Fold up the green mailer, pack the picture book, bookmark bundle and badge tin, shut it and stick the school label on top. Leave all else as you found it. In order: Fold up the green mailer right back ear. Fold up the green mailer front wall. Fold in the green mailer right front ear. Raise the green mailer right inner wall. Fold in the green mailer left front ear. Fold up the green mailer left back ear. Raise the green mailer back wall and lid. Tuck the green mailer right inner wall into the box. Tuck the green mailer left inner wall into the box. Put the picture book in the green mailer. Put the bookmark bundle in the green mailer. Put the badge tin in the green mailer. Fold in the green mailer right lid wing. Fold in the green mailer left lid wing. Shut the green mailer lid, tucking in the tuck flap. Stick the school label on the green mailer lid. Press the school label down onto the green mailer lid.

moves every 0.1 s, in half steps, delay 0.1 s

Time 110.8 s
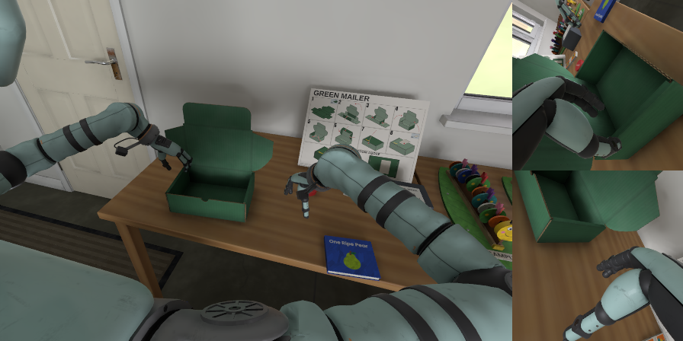C536 R537609371499600499467500595081t513492604i518587605m504587605e574563279 L444608410507598520400505508040t513487604i518435605m504435605e360582365

R583530451498536499500i500502499m500502500
R581530452498536499500t500499500
R579528451500536500500t500498499m500502500
R581528452501536498500i500501500
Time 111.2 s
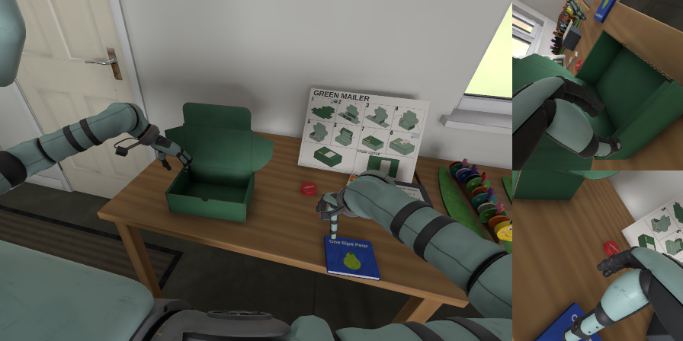C536 R555615360499600499495501600081t513490604i518588604m504589605e575554266 L444608410507598520400505508040t513487604i518435605m504435605e360582365

R574526455499534497500
R545516470498522499500
R513504489
R501498498
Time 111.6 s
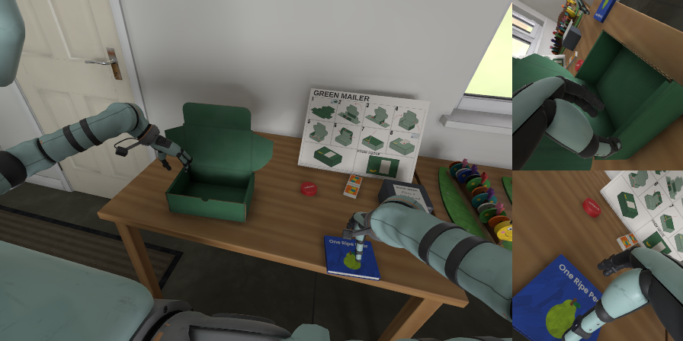C536 R568620353499600499514501599081t513489603i518589604m504590605e574549261 L444608410507598520400505508040t513487604i518435605m504435605e360582365

hold
hold
hold
R497498498 L496496495
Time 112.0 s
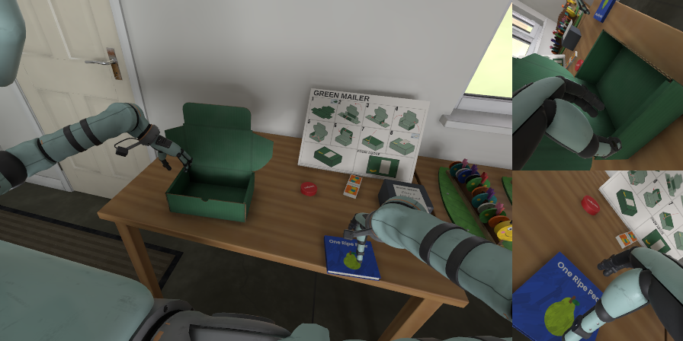C536 R568620353499600499515501599081t513489603i518589604m504590605e574549261 L444609410507598520400505508040t513487604i518435605m504435605e360582365

R494498499 L494496494
hold
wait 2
Rt500499500i500502499
Rt500494498i500508496m500505498
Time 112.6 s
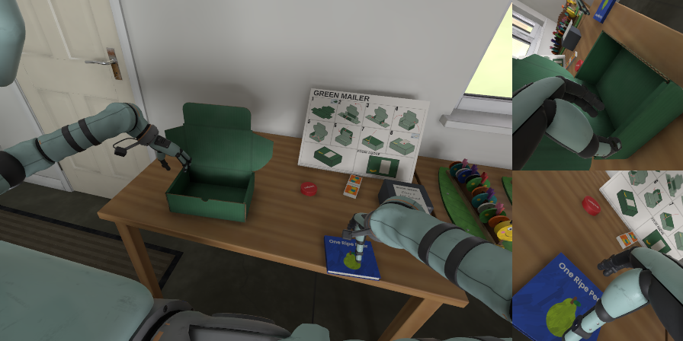C536 R568620353499600499514501599081t513489603i518589604m504590605e574549262 L444608409507598520400505508040t513487604i518435605m504435605e359582365

Rt498487493i500515491m500512493
Rt499483489i500518489m500516490
Rt498486489i500516488m500515489
Rt499491492i500509491m500511491
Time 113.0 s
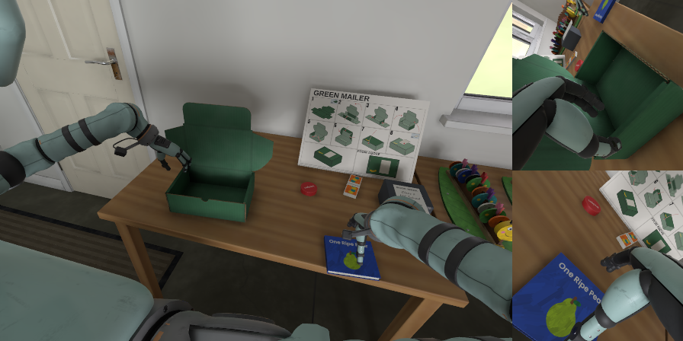C536 R568620353499600499514501599081t511478597i518599599m503600599e574549262 L444608409507598520400505508040t513487604i518435605m504435605e359582365

Ri500506494
hold
Ri500501499m501500500
R498512496t501500500m500499501
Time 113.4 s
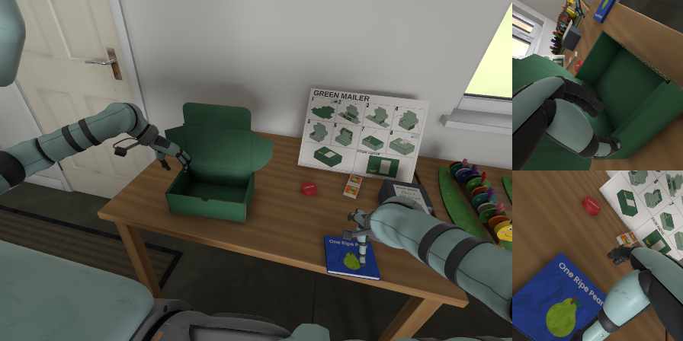C536 R568620353499600499514501599081t511469590i518610590m503611591e574549262 L444608409507598520400505508040t513487604i518435605m504435605e359582365

R499538495
R500548493501498498500
R499544495t501500500 L498498499
R498536496t501500500
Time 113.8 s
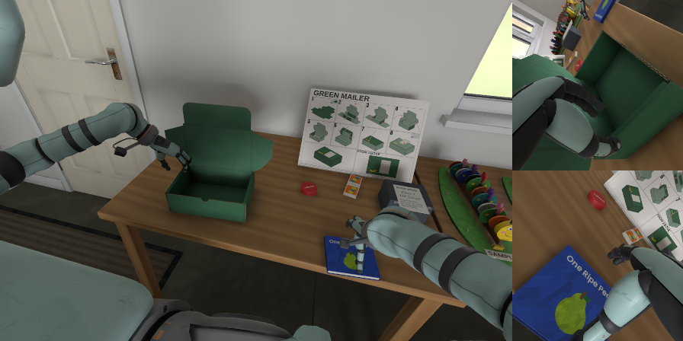C536 R568628352500600499514501599081t512469590i518609591m504610592e575554262 L444608409507598520400505508040t513487604i518435605m504435605e359582365

R497528498
R498516499
hold
hold
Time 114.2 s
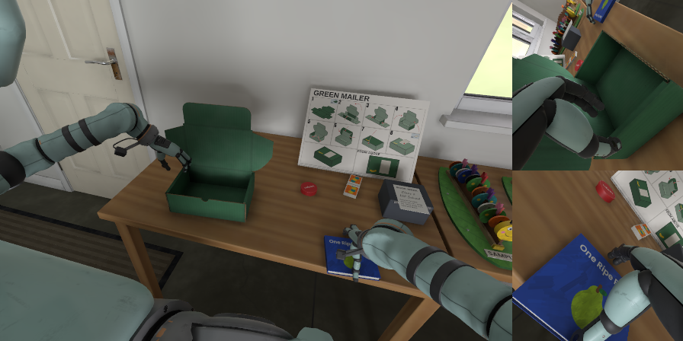C536 R568635352500600499514501599081t513469590i518609590m503610592e575559263 L444608409507598520400505508040t513487604i518435605m504435605e359582365

Rt500502502i500497502m500498502
Rt500505503i500496502m500498501
Rt500502502i500498502m500498502
Rt500506504i500496503m500497501
Rt500511507i500492505m500495502
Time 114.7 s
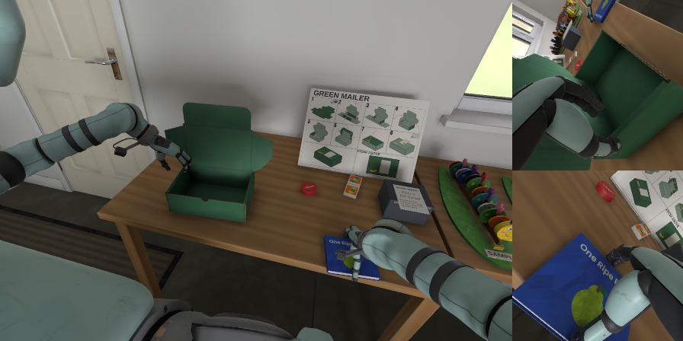C536 R568635352500600499514501599081t513473592i518606593m504608593e575559263 L444608409507598520400505508040t513487604i518435605m504435605e359582365

Rt500501501i500500501m500499500
Rt500500499i500499500m500499501
Rt500498499
Rt500502501i500497501m500498501
Rt500503502m500498501
Rt500502501m500499501
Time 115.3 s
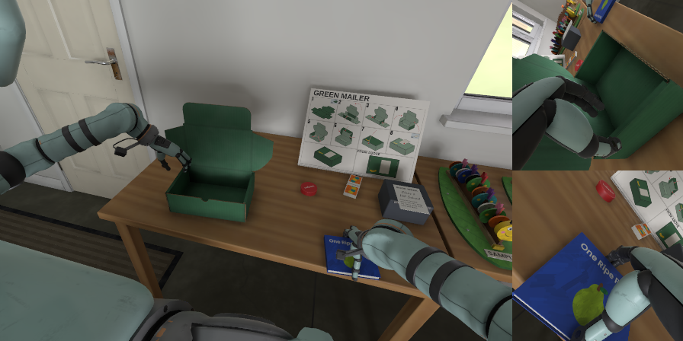C536 R568635352500600499514501599081t513476595i518602595m504604595e575559263 L444608409507598520400505508040t513487604i518435605m504435605e359582365

hold
Ri500499501
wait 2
Ri500498501
hold
R498498496
R498500499
R498500499
Ri500499501
hold
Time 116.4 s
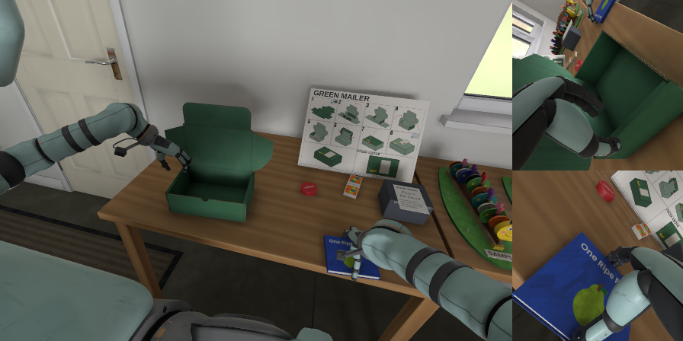C536 R568635352500600499514501599081t513476595i518602596m504603596e575560263 L444608409507598520400505508040t513487604i518435605m504435605e359582365

R498500499
Rm500499501
hold
R499498497t500502502
R499496497
R498494499500500500500t500503502i500498501
R498494499i500497502m500499501
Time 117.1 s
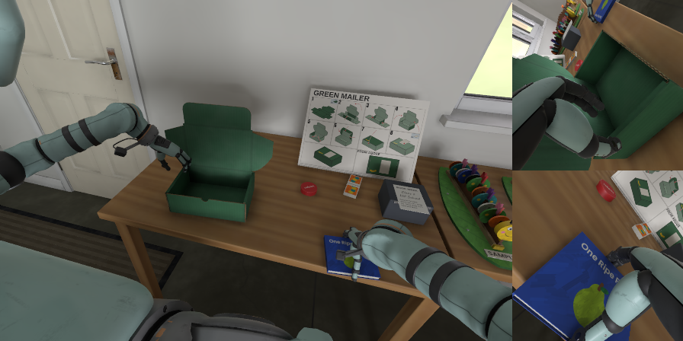C536 R568635352500600499514501599081t513477596i518602596m504603597e575559263 L444609409507598520400505508040t513487604i518435605m504435605e359582365

Rt500504502i500496502m500498501
Rt500505502i500495502m500497501
Rt500506503i500495503m500497502
Rt501507503i500494503m500497501
Rt500507504i500493504m500496502
Rt501509504i499492504
Rt500510504i499492504m500495502
Rt500512505i499491504
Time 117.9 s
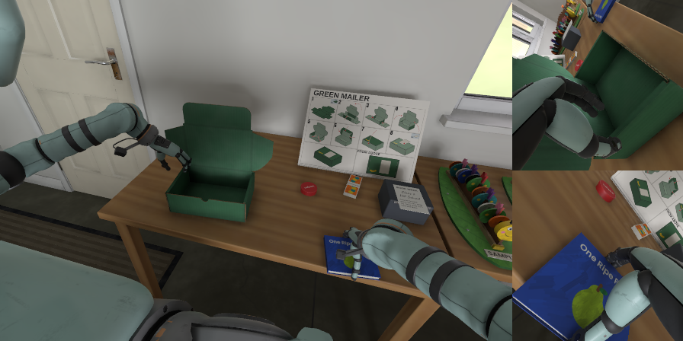C536 R568634352500600499514501599081t513479597i518600597m504600599e575559263 L444608409507598520400505508040t513487604i518435605m504435605e359582365

Rt500512505i500490504m500494502
R498496499t500509503i500493503m500496501
Rt500502501i500498501m500499500
Rt500500499i500501500m500501500
Rt500499499i500502499m500502499
R498492496t500500499i500499500m500500499
R499478497t500499499i500500499m500500499
R498460499t500494497i500504497m500504497
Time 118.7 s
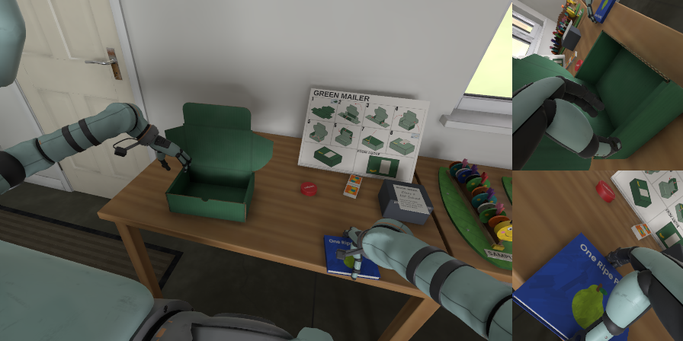C536 R568634352500600499514501599081t513479597i518602596m503601598e575559263 L444608409507598520400505508040t513487604i518435605m504435605e359582365

R498436499t500490492i500508493m500509493
R499424497t500492494i500507495m500508495
R498450496
hold
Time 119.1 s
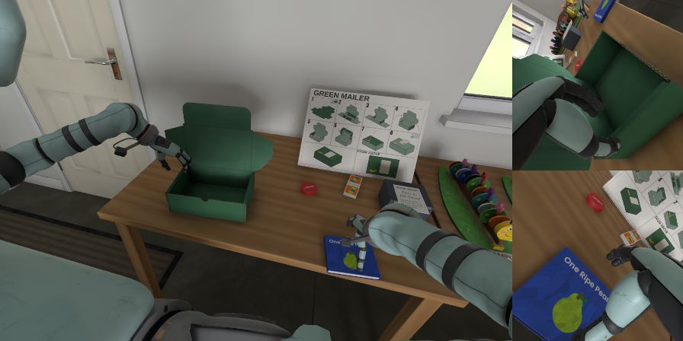C536 R568622352500600499514501599081t513471591i518608591m503608593e574550261 L444608409507598520400505508040t513487604i518435605m504435605e359582365

R498496499
hold
R498502499
R498524499
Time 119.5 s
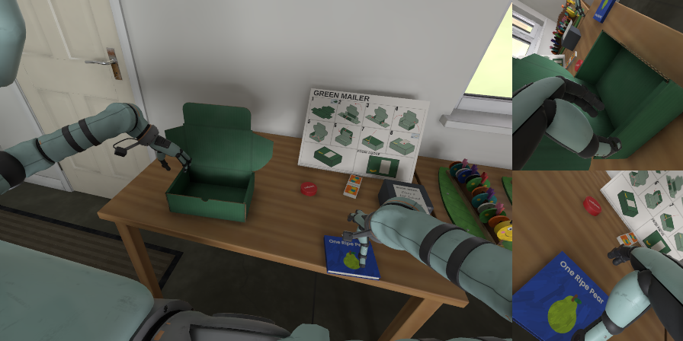C536 R568620352500600499514501599081t513470590i518609591m503610592e574548261 L444609409507598520400505508040t513487604i518435605m504435605e359582365

R498546499
R498550499500498500500
R498542499
R499532497
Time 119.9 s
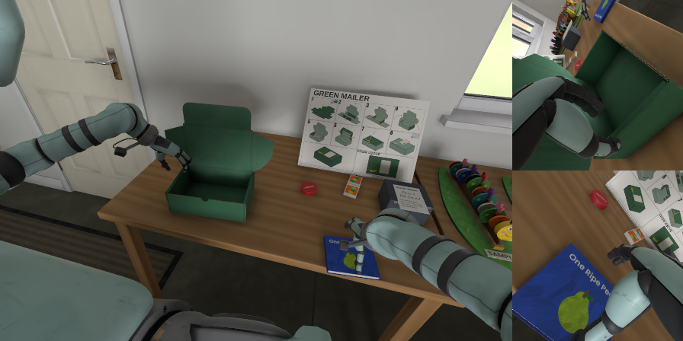C536 R567630352500600499513501599081t513470590i518609591m503610592e575557263 L444608409507598520400505508040t513487604i518435605m504435605e359582365

R499522497
R497510498
hold
hold
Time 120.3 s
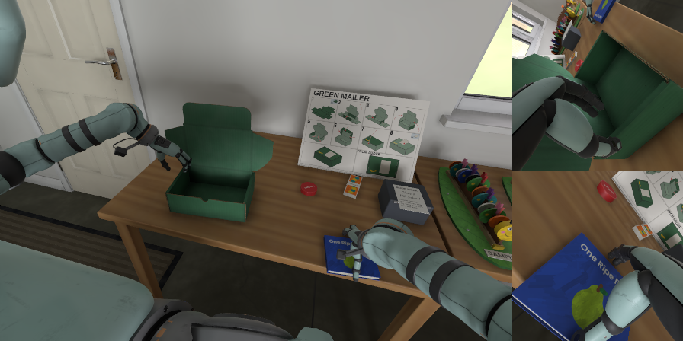C536 R568635352500600499513501599081t513470590i518609591m503610592e575560263 L444608409507598520400505508040t513487604i518435605m504435605e359582365

Rt500501501i500498501m500499500
Rt500505504i500495503m500497501
Rt500502503i500496503m500497503
Rt500503502i500498501m500499501
Rt500510506i500493504m500496502
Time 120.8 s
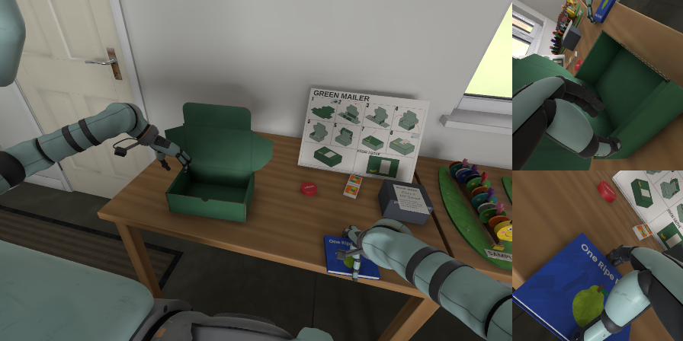C536 R567635352500600499513501599081t513473593i518605593m503607594e575560263 L444608409507598520400505508040t513487604i518435605m504435605e359582365

Rt500501501i500501500m500499500
Rt500501500i500499501m500498501
hold
Rt500502501i500496502m500497502
Rt500503502
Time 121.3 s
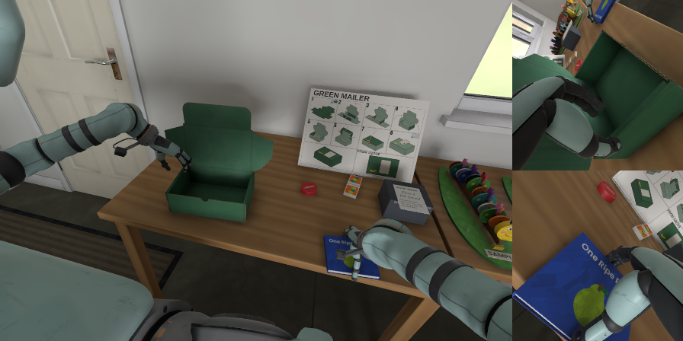C536 R567635352500600499513501599081t513475594i518603595m503605595e575560263 L444608409507598520400505508040t513487604i518435605m504435605e359582365

Rt500500501i500499502m500498503
Rt500501500i500499501m500501500
Rm500501499
Rt500504502i500495502m500498500
Rm500497501
hold
Ri500497502m500499501
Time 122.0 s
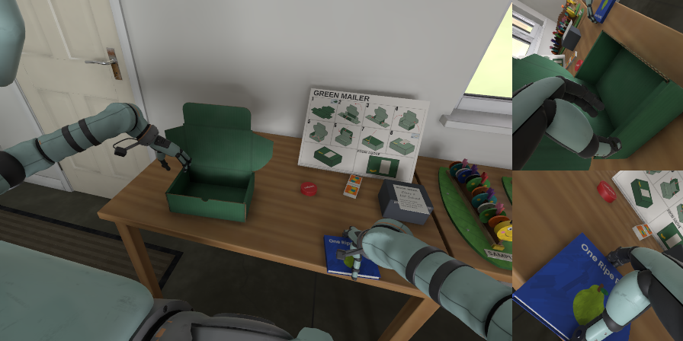C536 R567635352500600499513501599081t513477596i518601596m503602597e575560263 L444608409507598520400505508040t513487604i518435605m504435605e359582365

hold
Rt500504502i500495502m500498501
Rt500505503i500494503m500497502
R498498499t500506504i500493504m500497502
R498500499t500507504i500493504m500497502
R499502497t500510504i499492504m500496502
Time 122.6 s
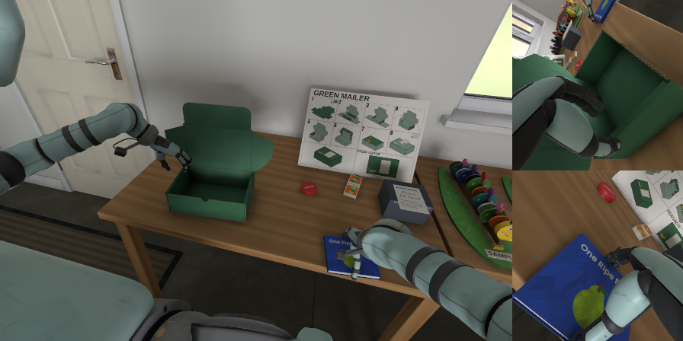C536 R567635352500600499513501599081t512478597i518600597m503600598e575560263 L444608409507598520400505508040t513487604i518435605m504435605e359582365

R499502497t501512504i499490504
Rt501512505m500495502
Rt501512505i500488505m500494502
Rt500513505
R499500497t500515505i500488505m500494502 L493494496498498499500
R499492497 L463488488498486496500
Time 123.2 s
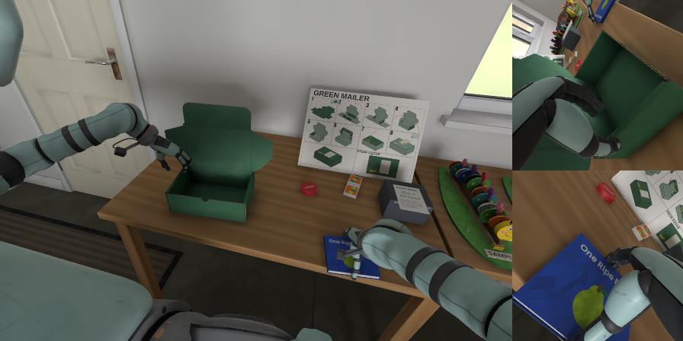C536 R567634352500600499513501599081t513479598i518600598m503600599e575560263 L444608409507598520400505508040t513487604i518435605m504435605e359582365

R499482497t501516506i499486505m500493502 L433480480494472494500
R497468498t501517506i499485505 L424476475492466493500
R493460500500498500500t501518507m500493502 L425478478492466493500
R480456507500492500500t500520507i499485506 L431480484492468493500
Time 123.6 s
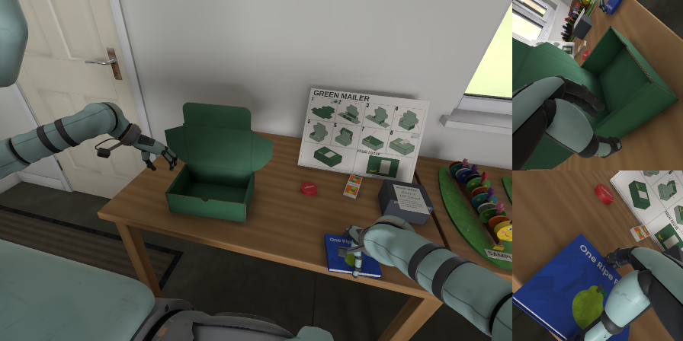C536 R568631352500600499513501599081t513480598i518599598m503599600e575557262 L432605406507598518401509490040t513487604i518435605m504435605e346580359

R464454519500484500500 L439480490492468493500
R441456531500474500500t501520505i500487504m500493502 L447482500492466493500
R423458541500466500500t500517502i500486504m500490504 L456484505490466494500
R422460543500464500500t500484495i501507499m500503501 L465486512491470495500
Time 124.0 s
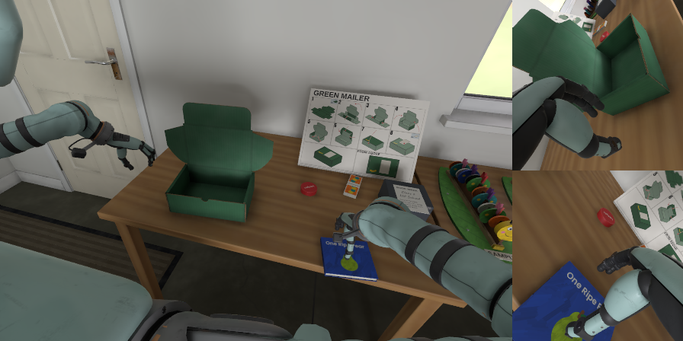C536 R560622356500600499501501600077t513499604i517584604m504592602e575556265 L419601404508599514407513465040t513487604i518435605m504435605e333574351

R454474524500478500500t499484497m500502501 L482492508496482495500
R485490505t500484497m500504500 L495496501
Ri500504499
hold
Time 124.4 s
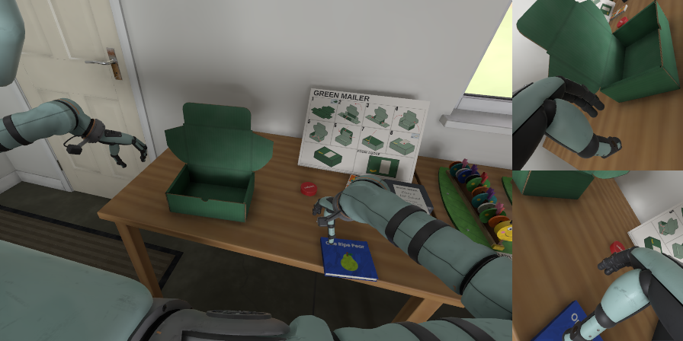C536 R549617362501600499484502599081t513489602i518590603m504592604e575560271 L414600405510599511414514451040t513487604i518435605m504435605e330572348

hold
R509500492500504500500t500497498i500503498m500503498
R519504483503510499500t500496498
R524506479503512499500t500494497i500506497m500505497
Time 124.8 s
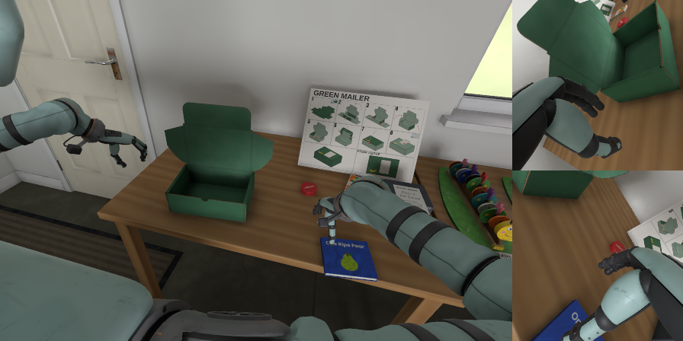C536 R550617362500600499485501599081t513487602i518592603m504593604e575559270 L414600405509599511414514451040t513487604i518435605m504435605e330572348

R525506480502512501500t500497498i500503498m500503499
R524504482502510501500t499495497i500506496m500505497
R523506481503510499500t500498499i500502498m500502499
R523506481503512499500t498494497i500506496m500506496
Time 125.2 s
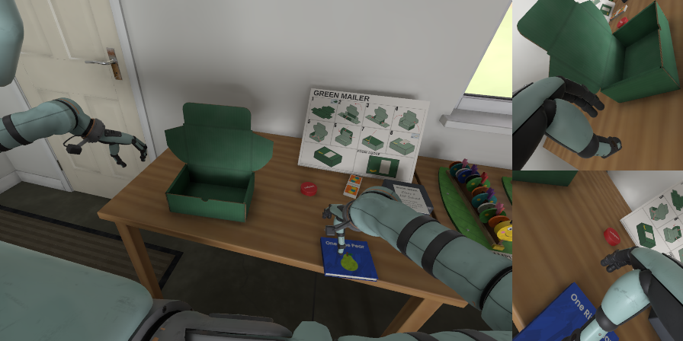C536 R555619358500600500494500600081t513482599i518597600m503598601e575555266 L414600405509599512414514451040t513487604i518435605m504435605e330572348

R523506481502512501500t500497498i500503498m500503498
R523506481502512501500t499494496i500507495m500507495
R524504482503510499500t501498498i500502499m500502499
R523506481501510498500t501493494i500506495m500506495
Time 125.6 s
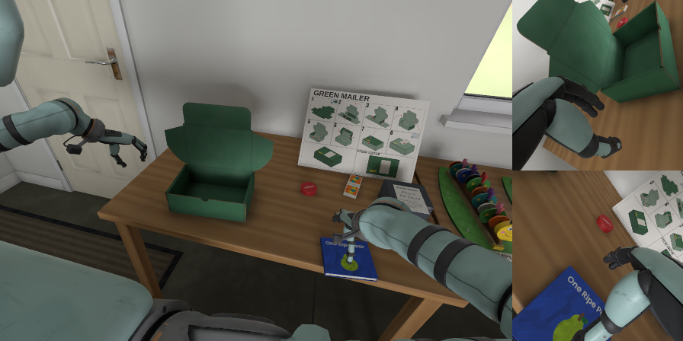C536 R561621354500600502503498600081t512477596i518602596m503603597e575552262 L414600405509599511414514451040t513487604i518435605m504435605e330572348

R522506482501510498500i500505496m500505496
R511502488502506501500
Rm500502498
R499496497
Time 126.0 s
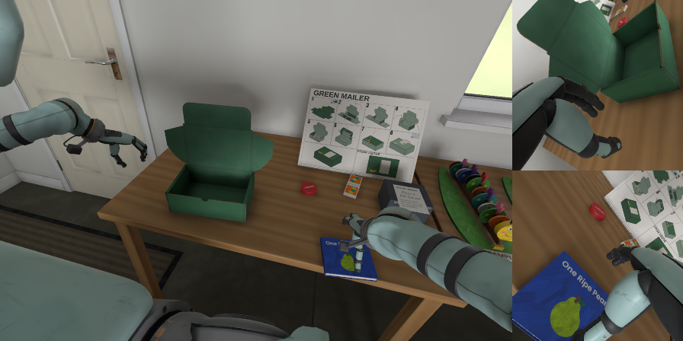C536 R565623351500600504509496600081t513470591i518608591m503609593e574549260 L414600405509599511414514451040t513487604i518435605m504435605e330572348

hold
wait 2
R501498498
R502498497
hold
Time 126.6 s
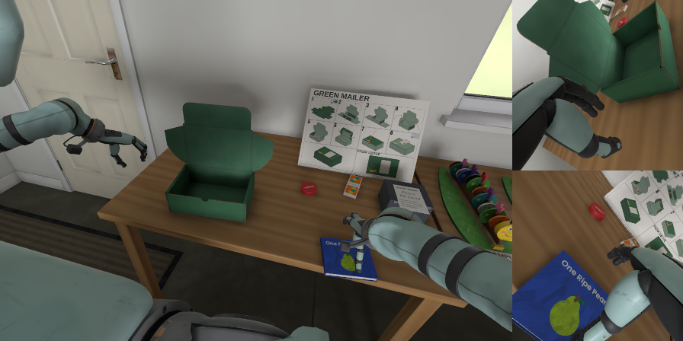C536 R566623351500600504509497600081t513470590i518609591m503609592e574548260 L414600405509599511414514451040t513487604i518435605m504435605e330572348

hold
hold
R498526499501502498500
R497552498t500501501
R499548497t500504503i500497502m500498501
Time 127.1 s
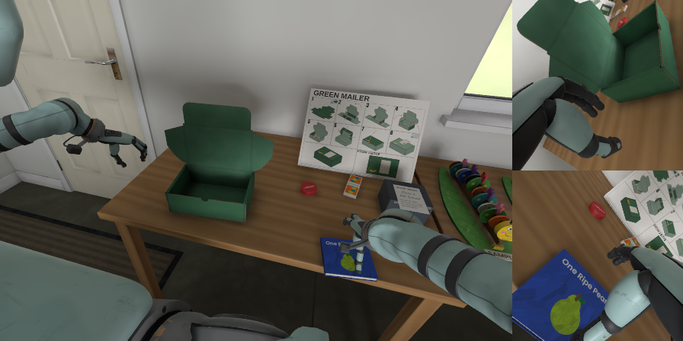C536 R565627351500600504510496599081t513470590i518609591m503610592e575554261 L414600405509599512414514451040t513487604i518435605m504435605e330572348

R499532497t500502502i500498502m500498502
R498518499t500503502i500498502m500499501
R499510497t500510506i499493504m500496502
R499504497t500501501i500498501m500499500
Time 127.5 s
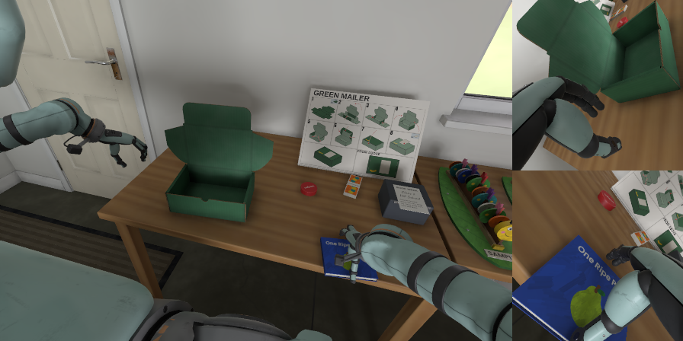C536 R565634351501600504510496599081t513473593i518607593m503608593e575558261 L414600405509599512414514451040t513487604i518435605m504435605e330572348

Rt500501501i500497502m500498501
Rt500501501i500499501m500499501
Rt500502501
Rt500503502i500498502m500498502
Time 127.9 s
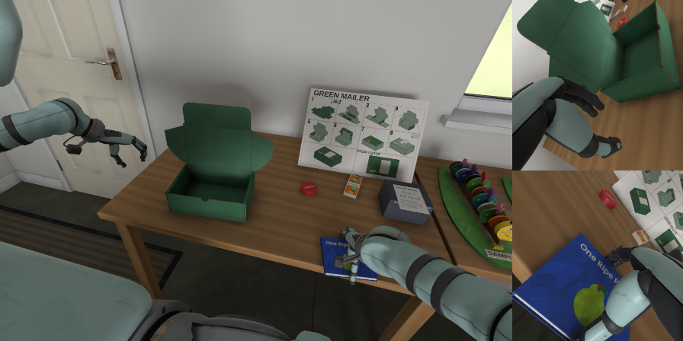C536 R565635351501600504510496599081t513474594i518603595m503606594e575559261 L414600405509599511414514451040t513487604i518435605m504435605e330572348

Rt500503502i500498502
Rt500504502i500497501m500498501
Rt500504502i500497501m500498501
Rm500498501
Ri500497502
R498500499
Rt500503502i500495503m500499501
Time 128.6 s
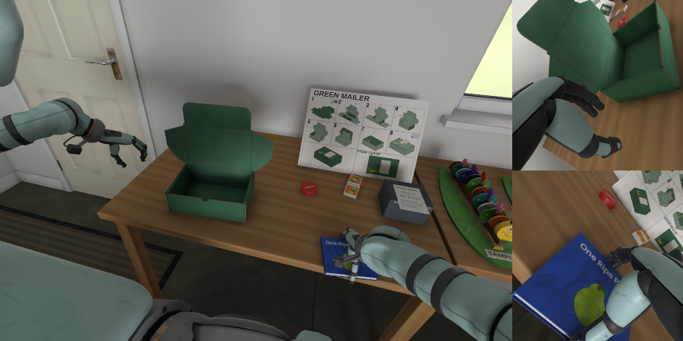C536 R565635351501600504510496599081t513477596i518602596m503602597e575559261 L414600405509599511414514451040t513487604i518435605m504435605e330572348

R499502497t500504502i500494503m500498501
Rt500506503i500493504m500497502
Ri500492504m500497502
Rt500508504i500491504m500497502
Rt500509504i500490504m500496501
R499502497498500499500t500510505i500490505
hold
